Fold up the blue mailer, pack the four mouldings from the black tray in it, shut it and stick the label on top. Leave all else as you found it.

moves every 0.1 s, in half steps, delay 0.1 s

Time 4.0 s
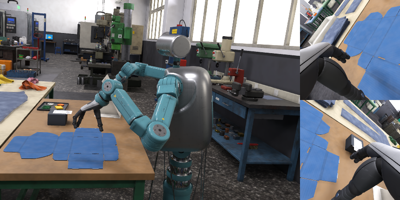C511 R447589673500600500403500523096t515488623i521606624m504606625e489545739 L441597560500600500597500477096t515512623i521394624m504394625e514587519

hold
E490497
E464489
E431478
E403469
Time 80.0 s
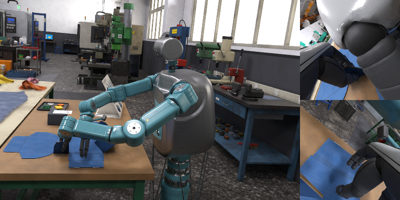C511 R436631571500600497505497400054t515512624i521581625m504582625e460575661 L408632579480596522533528410000t515460624i521448625m504445625e492593540

L504498476e505492485
L508498467
L508498459
L508500455
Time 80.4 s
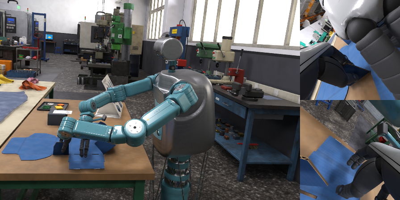C511 R436631571500600497505497400054t515512624i521581625m504582625e460575661 L409631574480596522533528410000t515460624i522448625m505446625e493591537

L508500455
L510500457
L507500473
L502500490
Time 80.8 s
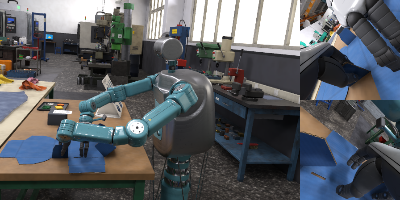C511 R436631571500600497505497400054t515512624i521581625m504582625e460575661 L410631566480595522533528410000t515460624i522448625m505446625e495591534

hold
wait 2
Lt501491497i499506498m500504498
Lt500501500i500501500m500501500
Li500499500m500499500
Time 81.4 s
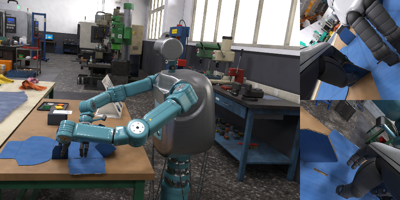C511 R436631571500600497505497400054t515512624i521581625m504582625e460575661 L411631564480596522533528410000t515460624i522448625m505446625e495590534

Lt500501500i500498500m500498500
Lt500501500i500498500m500497500
Lt500502500i500497500m500497500
Lt500509500i500491500m500492500
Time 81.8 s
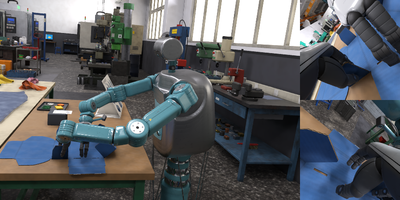C511 R436631571500600497505497400054t515512624i521581625m504582625e460575661 L411631564480596522533528410003t515462624i522446626m505444626e495590534

Lt500508500i499491500
hold
Lt500502500
hold
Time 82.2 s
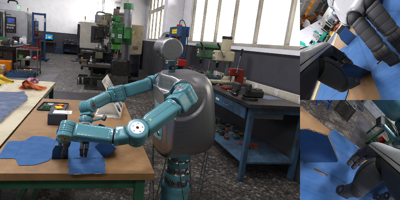C511 R436631571500600497505497400054t515512624i521581625m504582625e460575661 L411631564481596522533528410019t515470624i521437626m505436626e495590534

hold
L501482492t500505500i500495500m500495500
L506448479
L510430467500496498500
L519436461503492496500t500507500i500493500m500493500
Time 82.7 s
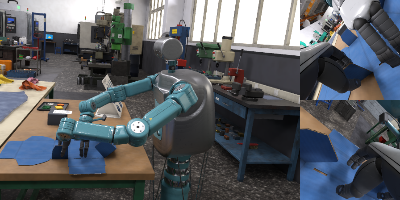C511 R436631571500600497505497400054t515512624i521581625m504582625e460575661 L411627562480596522533528410027t515474624i521433626m505432626e495589532

L529454452507484497500t500512500i500488500m500488500
L539476442509474494500t500516500i500484500m500484500
L546488437512466492500t500514500i500487500m500487500e575504445
L548492438514464492500t500508500
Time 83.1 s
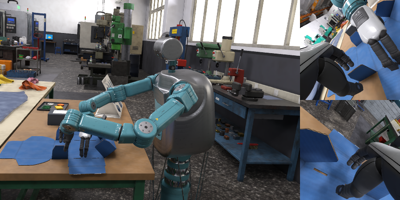C511 R436631571500600497505497400054t515512624i521581625m504582625e460575661 L417616552481595523544530415051t515485624i521420626m504420626e504587523

L547498442514466492500
L544504447512466490500
L541512455512466488500
L538520460514466488500
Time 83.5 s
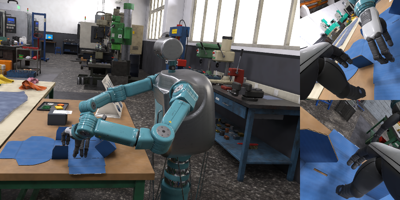C511 R436631571500600497505497400054t515512624i521581625m504582625e460575661 L427616539480594527566533433066t515493624i521413626m504413626e520587513

L536532468514466488500
L533540476512466488500
L528546483512468488500
L525548486512472488500
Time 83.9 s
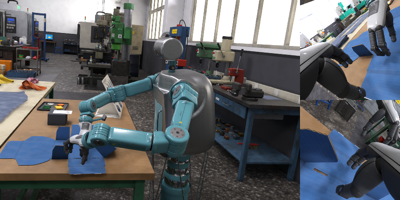C511 R436631571500600497505497400054t515512624i521581625m504582625e460575661 L435622532481593531584532455066t515494624i521413626m504413626e534587509

L518552491508480491500
L508554499e507512505
L501546504e499514508
L499522504
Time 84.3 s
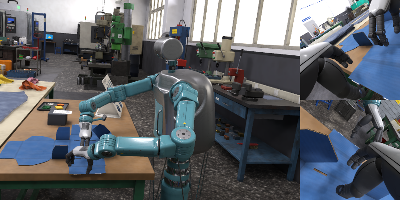C511 R436631571500600497505497400054t515512624i521581625m504582625e460575661 L439633531482592534591529470066t515494624i521413626m504413626e539588509

L500506500500500500500
hold
hold
R501520496500496500500 L499502504
R503536494500492500500 L499504508
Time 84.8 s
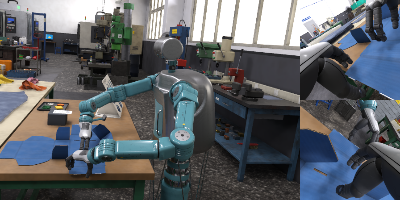C511 R436631571500600497505497400054t515512624i521581625m504582625e460575661 L438636531482592534591529470066t515494624i521413626m504413626e539589510

R503538494 L498504510
R500528498500496500500 L498502512
L497500514
R500518502500500500500 L495500513
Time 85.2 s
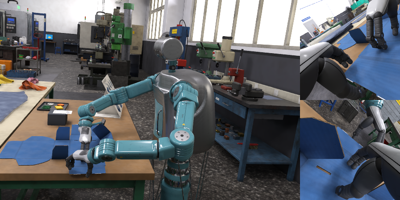C511 R437636570500600497509497400055t515511624i521581625m504582625e463578657 L438636533481592534591529470066t515494624i521413626m504413626e538589510

R498518502t500502501 L494496511
L497490508
Rt500503501 L497486506t504497501
L497482506
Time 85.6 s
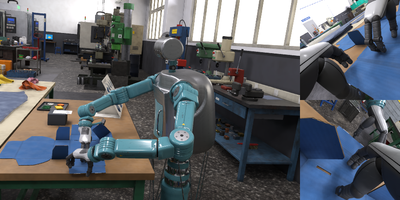C511 R437636570500600499509499400056t515511624i521581625m504582625e464577656 L438635535482592533591529470069t512496624i521413626m504413626e538589510

Rt500503501 L497478508t506496501
Rt500504500 L496476509t507495500
L495476513t507494500
Rt500504500 L495474517t507494500
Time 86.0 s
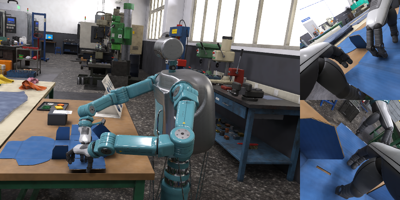C511 R437636570500600499509499400055t515511625i521581625m504582625e464577656 L438630536481592533591529470069t512497624i521413626m504413626e538587509

L494474519t507494501
Rm500499500 L494476521
Rt500505500 L494478523t506495501
L493478525t505496500
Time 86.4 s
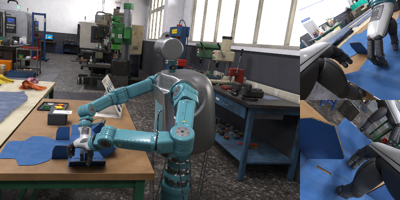C511 R436636570500600499509499400055t515511624i521581625m504582625e464577656 L437625539482592533591529470066t516493624i521413626m504413626e537585508

L491482527
L491484527t502498500
Rt499506501m499499501 L491486527t501499500
Ri500499501 L491488527t500500499
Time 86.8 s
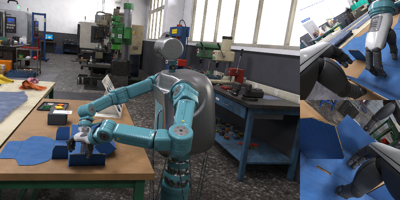C511 R436636570500600498510498400055t515511624i521582625m504582625e464577656 L435621545482592534591529470064t518491625i521413626m504413626e536584508

L494494519
L497500508t499500500
hold
Rt500507499i500500499 Lt500500501
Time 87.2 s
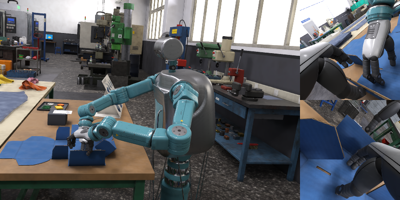C511 R437636570500600498510498400055t515511625i521581626m504581626e464577656 L435619549481592534591529470065t516492624i521413626m504413626e534585508

hold
R497508508 L495486495498504500500
R495484517m500500499 L490462490490514500500t502499500
R491468535498494500500m501499499 L470454497487520504500
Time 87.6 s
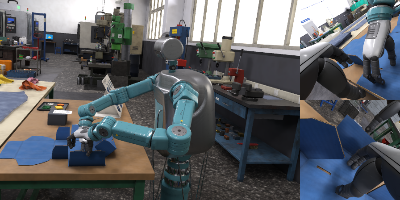C511 R437636570500600498510498400053t515514625i521581625m504582626e463578657 L434618548482592533590529469066t515494625i521413626m504413626e534585508

R490470553498488500500t500497500 L445472514491518504500
R490484563498484500500t500495500 L422498528495516503500
R496494568500484498500e475502567 L406512534497516504500t499500500
R508500565500488498500e479502567 L408518538499516504500t499501500
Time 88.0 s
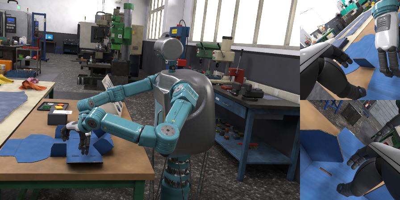C511 R435631580500600497517497401051t515515624i521581625m504581625e457577669 L424612550484594530584529455065t516493624i521413626m504413626e520587513

R526506558500492500500 L419524542503512505500
R534516545 L439532544509508506500
R529524532 L463538546517504507500
R519530518 L479530545521500506500
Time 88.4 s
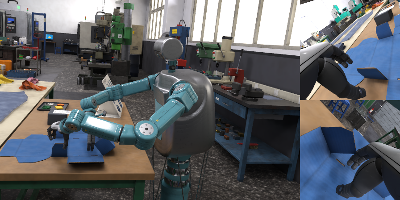C511 R439632592500600497523497403053t515513624i521581625m504581625e454579683 L407617559484593534579533448066t516494625i521413626m504412626e502589526

R509536506 L488512545519498506500
R502530500 L490496545515498505500
R502524502 L489500547
L488508541e490504510
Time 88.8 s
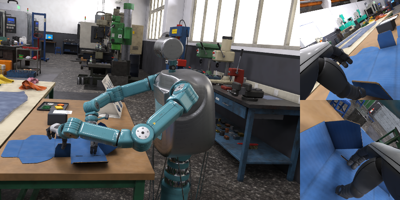C511 R441636594500600497523497403055t515511624i521581625m504581625e454581685 L403620570481586547577543453066t516494625i521413626m504412626e500595532

L489514539
L490518531
Rt500501501 L491524527
L494528519
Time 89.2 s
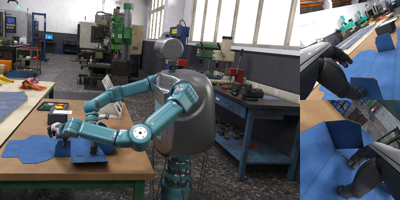C511 R441636594500600498523499403054t515512624i521581625m504581625e454581685 L401622578481586547577543453066t516494624i521413626m504412626e498596535

L495528513t499500500
L496526509
L497524508
L499500494494500499500
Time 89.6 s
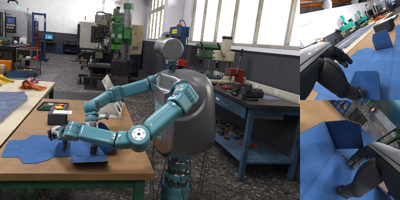C511 R441636594500600499523499403054t515512624i521581625m504581625e454581685 L401627581481586547577543453066t515494624i521413626m504412626e497598538

Rt501501501 L502456470486500497500
L505428452480502496500
L505428450476504496500
L504444456474508497500t500495500i500505500m500506500
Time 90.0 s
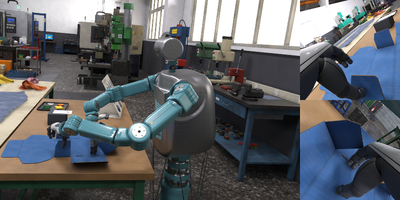C511 R441636594500600499523499403054t515512625i521581625m504581625e454581685 L401620576482590540577538449066t515494624i521413626m504412626e497593534

Rt501502500 L503458462471512501500t500489500i500510500m500511500
L503474470473518503500t500489500i500511500m500512500
L503492484474524507500t500489500i500511500m500513500
L503504492476528510500t500490500i500506500m500506500
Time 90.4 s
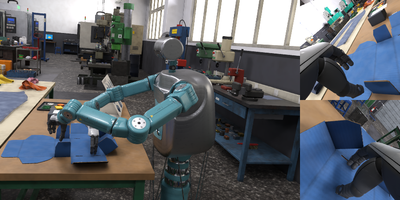C511 R441636594500600499523499403054t515512625i521581625m504581625e454581685 L403611567484596522572527436048t515485625i521422626m504422626e495584530

L503506496478530510500i500506500m500506500
L502506498478532508500t500497500i500504500
L502508498476532510500t500499499i500503499m500503499
L505508497476530510500t501493499i500507499m500503499
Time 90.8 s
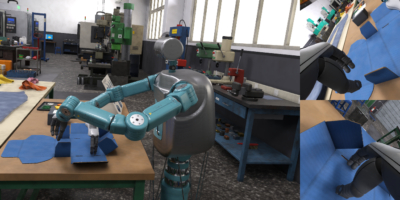C511 R441636594500600499523499403054t515512624i521581625m504581625e454581685 L404612566481598510555519418031t515476625i521430626m505431626e492582531

L505508495478530510500t500499500i500501500m499500500
L503506494478530510500
L505508497478530510500m500499500
L502506498482522507500
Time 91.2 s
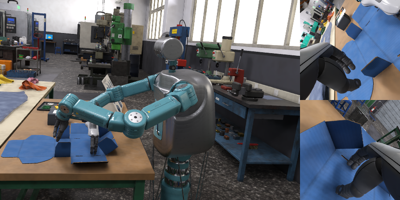C511 R441636594500600499523499403054t515512624i521581625m504581625e454581685 L405613565475597499536509407025t515473624i521434625m504432625e491580532

L500504498491510502500
hold
hold
L498502500500500500500
R500512502 L500502510500498500500e501496496
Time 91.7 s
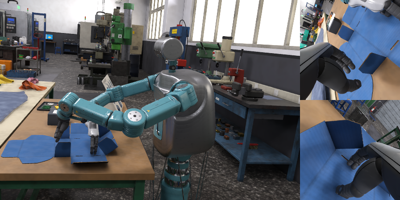C511 R441636594500600499523499403054t515512624i521581625m504581625e454581685 L405614564470595493524500403028t515475624i521432625m504432625e490579532

R500492502 L505502527500496500500
R500482510496498497500 L506514532500494500500t500495500i500504500m500505500
R499482526496496499500t501500500 L506542523t500495499i500503499m500501500
R499498536498494500500t500499500 L504554513500498500500t500498500i500502500m500501500
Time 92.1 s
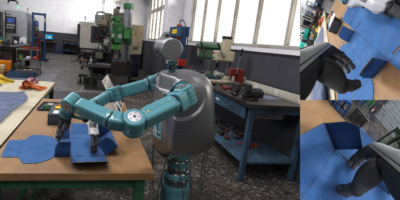C511 R441635594500600498523498403052t515514625i521581625m504581625e454580686 L406614568470595492526500403028t515475624i521432625m504432625e491580532

R500512535 L501552506t500498500i500501500m500501500
R500520524500496500500t499499500 L500534502t501493498i500505499m500503499
R500528512e503508507 L500516500t500499500i500501500m500501500
R500524502 Lt500495498i500504499m500502499
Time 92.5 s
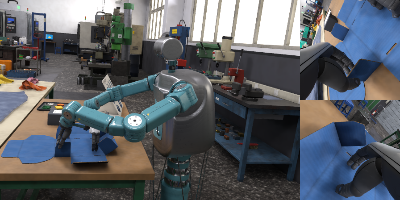C511 R441636602500600497527497404053t516513625i521581625m504581625e454582693 L406624570470595492527500404018t515469624i521437625m504435625e492585533

R500524502 Lt499503501i500499501m500501501
Lt500499500i500501500m500501500
Rt499500500 Lt500503502i500500501
Lt500498501i500504500m500505500
